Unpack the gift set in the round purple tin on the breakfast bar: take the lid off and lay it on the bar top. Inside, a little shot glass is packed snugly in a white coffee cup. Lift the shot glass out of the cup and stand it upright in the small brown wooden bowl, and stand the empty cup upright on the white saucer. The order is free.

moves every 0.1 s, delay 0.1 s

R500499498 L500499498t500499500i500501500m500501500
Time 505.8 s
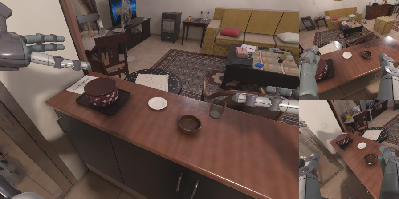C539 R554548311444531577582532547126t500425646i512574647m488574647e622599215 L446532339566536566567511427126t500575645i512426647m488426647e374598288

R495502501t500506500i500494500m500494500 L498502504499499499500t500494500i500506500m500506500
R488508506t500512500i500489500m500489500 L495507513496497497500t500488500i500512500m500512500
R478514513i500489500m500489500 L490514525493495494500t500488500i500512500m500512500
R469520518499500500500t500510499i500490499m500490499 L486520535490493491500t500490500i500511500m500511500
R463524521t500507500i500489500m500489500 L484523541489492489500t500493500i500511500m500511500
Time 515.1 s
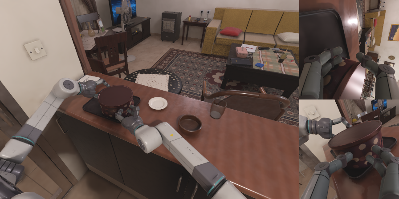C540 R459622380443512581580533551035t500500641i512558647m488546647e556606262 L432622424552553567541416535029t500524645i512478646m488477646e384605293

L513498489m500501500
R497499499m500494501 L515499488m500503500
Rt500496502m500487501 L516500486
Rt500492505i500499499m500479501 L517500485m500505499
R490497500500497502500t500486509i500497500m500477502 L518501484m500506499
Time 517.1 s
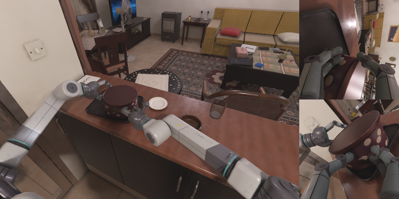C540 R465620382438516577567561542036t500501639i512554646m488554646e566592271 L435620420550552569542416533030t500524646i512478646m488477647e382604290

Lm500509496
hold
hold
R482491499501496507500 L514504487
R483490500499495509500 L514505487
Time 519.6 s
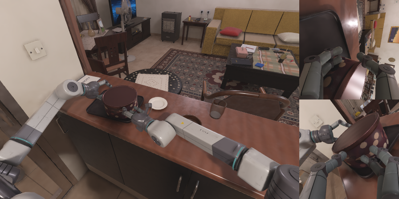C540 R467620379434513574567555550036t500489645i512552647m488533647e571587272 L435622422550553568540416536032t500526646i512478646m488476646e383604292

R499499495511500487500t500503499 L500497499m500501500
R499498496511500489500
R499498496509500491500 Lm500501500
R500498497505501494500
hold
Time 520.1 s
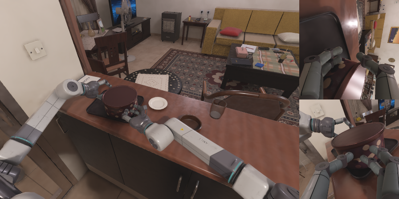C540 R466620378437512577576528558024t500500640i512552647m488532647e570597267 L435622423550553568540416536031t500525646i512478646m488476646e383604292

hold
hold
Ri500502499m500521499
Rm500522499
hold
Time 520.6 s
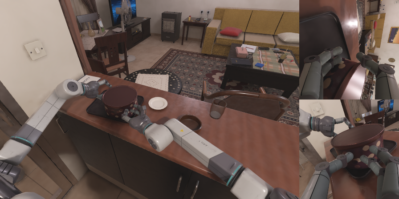C540 R466621378438513577577525558026t500500641i512552647m488535648e569599266 L435622423550553568540416536030t500525646i512478646m488477646e383604292

hold
Ri500501500
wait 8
R500498498
hold
Re500488508
Re502481512
Re504473516
Re505462522
Re506450527
R498497500500503502500e501455526 L502498500500501500500
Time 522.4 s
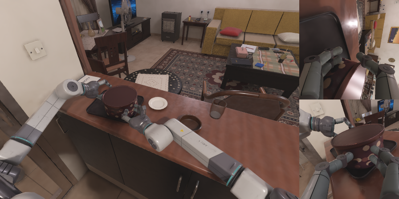C540 R466621378438513577577525558036t500500641i512554646m488554646e569599266 L435622423550553568540416536030t500525646i512478646m488477646e383604292

R505501514497513503500e490473517 L504498503500503500500
R511505522495519504500e482488510 L506498504500505500500
R510506521495517503500 L506498502500506500500
R506505514 L506498499500504500500
R498499506498503501500 L507499495
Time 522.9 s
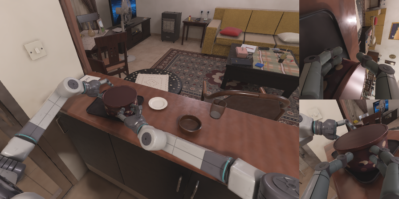C540 R463620380444511582580532550037t500500641i512554646m488554646e565591271 L437622424554553565542416534030t500524646i512478646m488477646e385604295

R494494503 L508500491
R492493504t500496502 L510501489
R489493505t500490507i500498501 L513503487499501499500m500501500
R486492505t500481512i500492502m500493502 L516505485
R484491505t500474515i500486502m500486503 L518506483
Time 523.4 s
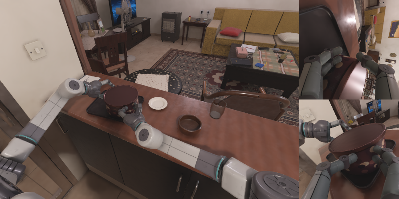C539 R463620383448513585583532546034t500509633i512560645m488560645e562591272 L438622424554552566544416531031t500524646i512478646m488476647e385605294

Rt500468517i500480503m500481504
R501499499500500500500t500461518 L501499500500500500500m500503499
Rt500454519
Rt500484509 Lm500503499
Rt500515495
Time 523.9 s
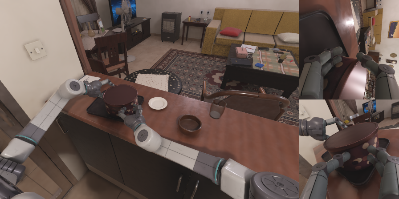C539 R464622383453514587586530542038t500490644i512545648m488546649e562591272 L437621425552551569545415528031t500525646i512478646m488475647e385605294

Rt500522492
Lm500504499
Rt500504498i500500499m500500499
R496494497t500468507i500497498m500499498 L503499497498501499500t500498499
R499495495501497501500t500464508i500491499m500494498 L503499501497503498500m500504498
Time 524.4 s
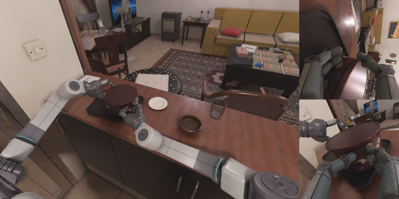C540 R464621384452514586585530543024t500507638i512547648m488549648e562591272 L438621424553551568545415529031t500525646i512478646m488476647e385604294

R502496495501496501500i500489500m500491499 L503499505497504498500m500504498
R504498498501496501500i500488500m500489500 L503499505497505498500t500499500
R504498499501496501500i500488500m500488500 L502498505497504498500m500503499
R503499498500497501500i500501500m500488500 L501497504497503498500t500501500m500502500
R502498497500497500500t500505499i500496499m500497499 L501497503498503498500t500501500m500501500
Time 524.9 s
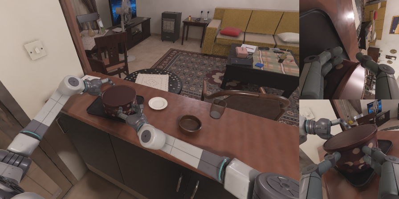C540 R465621383447512584583530548047t500472645i512535647m488537647e564592271 L439622427559553561544416530028t500523645i512478646m488479645e388604299

R503498497t500507498i500496499m500499499 L501498502499503499500m500498501
R504498498500498500500t500507498i500494499m500499499 Lm500497501
Rt500505498i500494499m500498499 L501498499
R501498498t500503499i500495499m500497499 L501498498500500500500
Rt500492502i500499501m500497501
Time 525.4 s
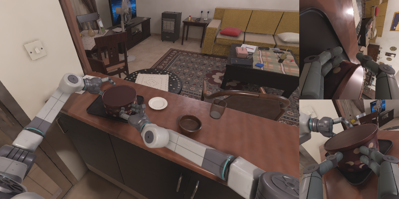C540 R467622383444512582581530551035t500478644i512529646m488531646e565591271 L439622428562553558544415530029t500524645i512478646m488478646e390603302

Rt500492502
Rm500498501
R501498498t500496501
Rt500497501
R500498497501499500500
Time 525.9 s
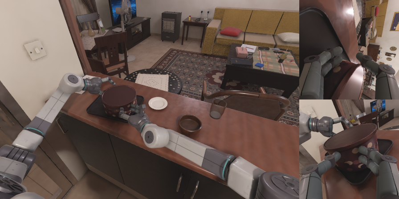C540 R467622383444512582581530551039t500472645i512528647m488528647e565591271 L439622428562553558544415530030t500524645i512478646m488478646e390603302

R498499495t500499500
R497500494501499500500t500501500
R496499496t500501500
R497498499 L502498497
R498496500 L503498496
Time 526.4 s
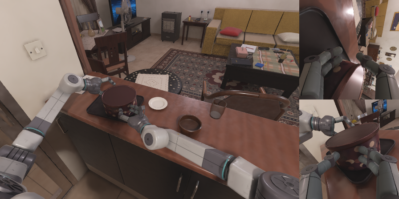C540 R465623382443511581580529552040t500471646i512528647m488528647e564590272 L439622428562553558544415530030t500524645i512478646m488478646e390603302

R498495500 L504499494
R497493500 L506500492
R495493500 L508501490
R493493500i500498501 L510501488m500499501
R491492500500498500500 L512502487
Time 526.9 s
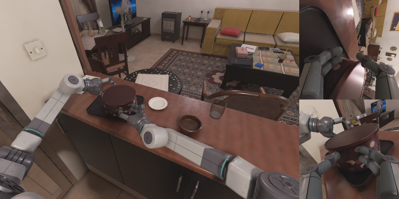C540 R466622383444511582581529551041t500471646i512530646m488528646e564591272 L440622427561553559545415529030t500524645i512478646m488477646e389603301

R489491501i500497502m500500501 L514504486
R487490500 L515505485m500501500
R485491499m500500502 L516506485
L515506485m500503499
Ri500496503m500499503
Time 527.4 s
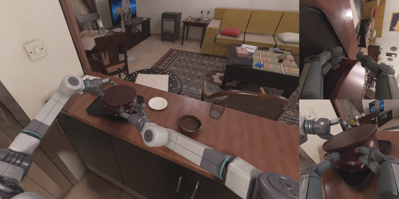C539 R467621385445512583581531549041t500470645i512529645m488528645e564591272 L440621427560552561546415527031t500524645i512478646m488475647e388604299

hold
Lm500503499
R484490499501495500500i500496503 Lm500504499
R484489499499494502500i500496503
R484489498499494503500t500502500m500499503 Lm500505498
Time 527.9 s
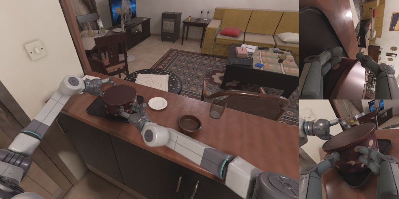C539 R467622385445512582580536548042t500469646i512529646m488529646e564591272 L439621427560552561546415526031t500524645i512478646m488475647e388604299

R484489497500494502500i500496503
R483488497502494501500 Lm500505498
R483487497503493500500t500504499m500496502
R482487497504493500500i500494502m500494502
R484488498505493500500 Lm500506498
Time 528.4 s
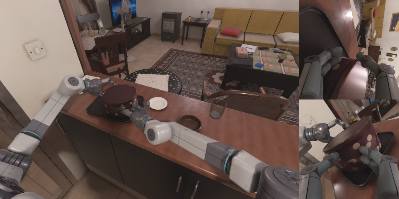C540 R468621385441515580573551544044t500470646i512530647m488533647e566587273 L439621426560552561546416527031t500524645i512478646m488475647e387604299

R483489497505493500500t500503500m500492502 Lm500507498
R484489498505493500500t500501500m500492501 Lt500500501
Rt500499500m500492501
Rt500498500m500493501 Lm500508499
Ri500503503
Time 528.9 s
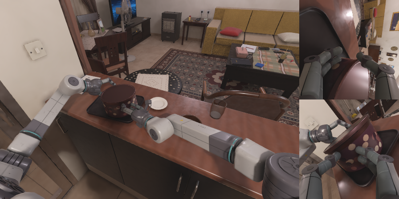C540 R468620384438515577570556545033t500472645i512520646m488525646e567579276 L440621426560552560547416527031t500525646i512478646m488475646e388604299

Ri500508503m500500503
Ri500512504m500504504 Lm500508498
Ri500516505m500507505 Lm500509498
Ri500518505m500510505 Lt500499499
Ri500520505m500512506
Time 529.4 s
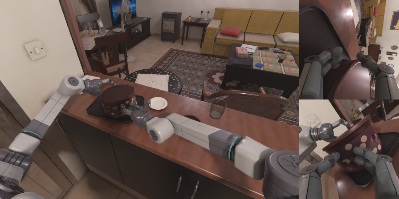C540 R467619384437514576571552549029t500471645i512517644m488519644e567578277 L440622426561552560547416526031t500525646i512478646m488476647e388604299

R488496501502499503500i500522505m500513506 L514504488
R489499500i500522505m500513506 L513503490t500498499m500509498
R490502499i500521504m500512505 L511503492m500509498
R491503498i500517503m500508504 L508502495
R493503495m500501502 L506501497t500500501
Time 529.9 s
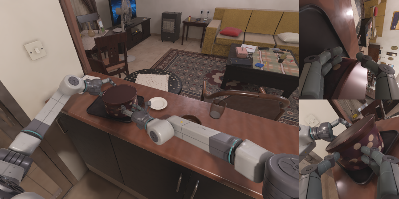C540 R468621383438514577571552548049t500471645i512537648m488538649e567580276 L440622426561553559546416527029t500524645i512478646m488478646e388604300

R496501491i500502501m500493501 L503498500
R500501488500498503500i500497501m500489500 L500497501
R504499487498500505500i500492500m500488499 L498496502m500504499
R507496489495502506500i500488498m500492497 L498497501m500499500
R505495492492504509500i500489497 Lm500494501
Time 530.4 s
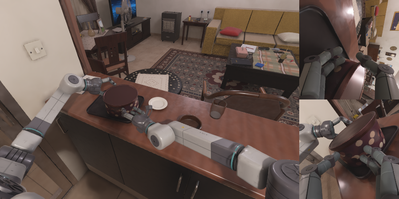C540 R469623380437513577568556546046t500471645i512538649m488531649e570583274 L440622428562553558544415530026t500524646i512478646m488484645e389603301

R502493494490505510500i500492498 Lm500493502
R501493495489505511500
R501492496489506511500
R501492497489506511500 Lm500499500
R502494498489506510500
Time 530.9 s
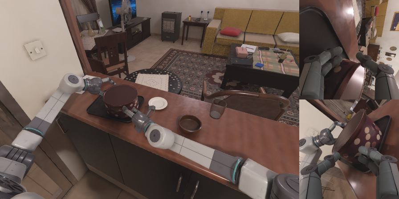C540 R469620378442517580559576527040t500471645i512528647m488528647e573591270 L440622428562553558544415530030t500524646i512478646m488477647e389603302

R502494499489506510500
R501493499489506510500
R500494498488506511500
R500494499488507511500
R499494499489506510500
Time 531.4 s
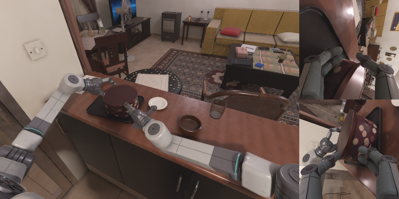C540 R470618378447523582544590503040t500471645i512528647m488528647e574585273 L440622428562553558544415530030t500524646i512478646m488477647e389603302

R499493500489506510500
R500494500489506510500
R499495499491505508500
hold
R500497499499501501500
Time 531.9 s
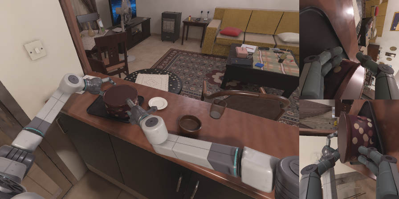C540 R469616379451530582528594482040t500471645i512528647m488528647e573580275 L440622428562553558544415530030t500524646i512478646m488477647e389603302

R501498499
R501498498
R500498500499500501500t500504500i500495500m500494500 L499498497501500501500
R498497505497501503500 L498498495504501503500
R496497509496502504500t500504500i500495500 L497498493506502504500
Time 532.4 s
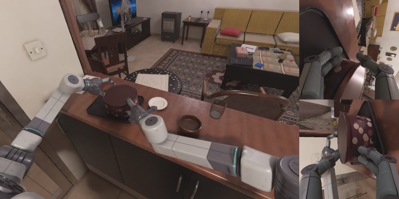C540 R469616380451531582526594480036t500473645i512526647m488526647e573580275 L439622428562553558545416529030t500524646i512478646m488477647e389603301

R495498511495502505500i500498500 L497498493505502504500
R495496509495502505500t500510498i500492498m500492498 L497498495504502504500
R498493506497502504500t500501500i500499500m500499500
R499489503498501502500m500501500
R500486501t500497501 L501498498
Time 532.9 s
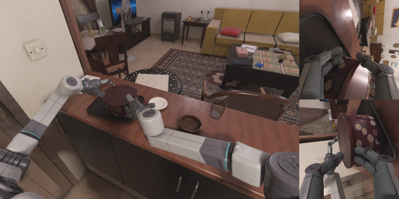C540 R467615385451533581518594472023t500479644i512520646m488519646e568579276 L438622426560552560551417522030t500524646i512478646m488477647e387603298

R500485500
R499486500 Lt500500499
R498488502
R497490503 Lt500501499
R497492505 Lt500501500
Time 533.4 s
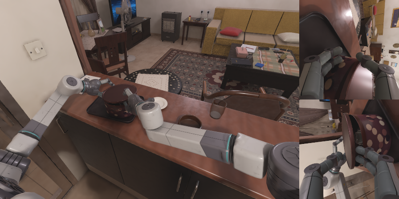C540 R466608386451534581518594471028t500477645i512522647m488522647e567573278 L438622426560552560551417522029t500524645i512478646m488477647e387603298

R496493506
R497495504
R499497501
R500498499
hold
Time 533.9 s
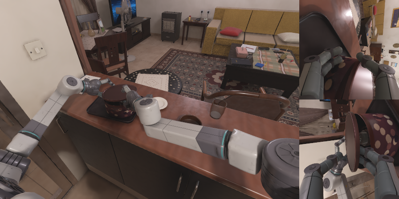C540 R465606389451534581518594471028t500477645i512522647m488522647e564571279 L438622426560552560551417522030t500525645i512478646m488477647e387603298

hold
Rt500504500i500495500m500495500
hold
Rt500504500i500495500m500495500
Rt500504500i500495500m500495500
Rt500504500i500495500m500495500
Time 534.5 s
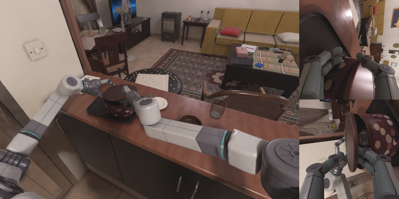C540 R465606389451534581518594471019t500481645i512518647m488517647e564571279 L438622426560552560551417522030t500525645i512478646m488477647e387603298

Rt500504500i500495500m500495500 Lt500500501
Rt500504500i500495500m500495500
Rt500504500i500495500m500495500
Rt500504500i500495500m500495500
Rt500504500i500494500m500495500
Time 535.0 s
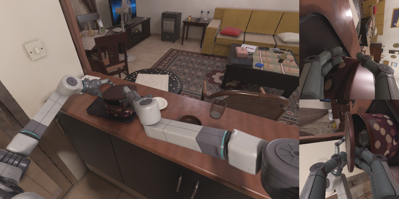C540 R465606389451534581518594471006t500487645i512511647m488510647e564571279 L438622426560552560551417522030t500524646i512478646m488477647e387603298

Rt500504500i500494500m500495500
Rt500504501m500496500
Rt500507497i500494497m500494497 Lt500500499
Rt500517491i500487493m500487493
Rt500525484i500480489m500480489
Rt500524485
